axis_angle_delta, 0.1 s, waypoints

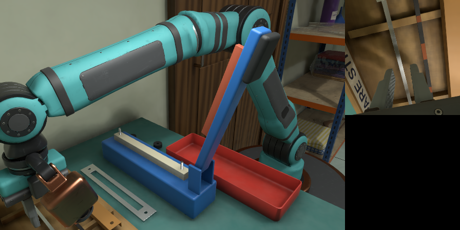R 958 2 38, -1 0 -100, -99 -17 1, 25. Camera 990 464 442, -54 -72 -43, -80 61 0

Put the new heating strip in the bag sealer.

position: 0.0 0.1 -0.8; rotation: 0.41 -0.71 -0.57 0.7
